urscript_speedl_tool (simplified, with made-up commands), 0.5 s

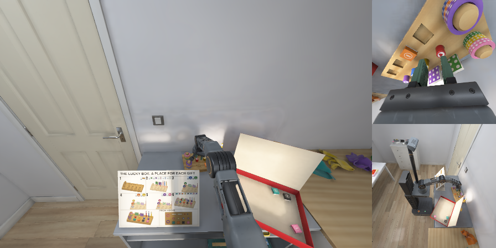R 102 709 667, 3 98 17, -89 -5 45, 31. Base. Camera 808, 0 53 85, 100 0 0

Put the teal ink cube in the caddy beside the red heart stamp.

speedl(in_tool([0.017, -0.196, -0.087, -0.16, 0.03, 1.03]), a=5)
rq_move(137)
set_base([0.000, 0.000, 0.000])
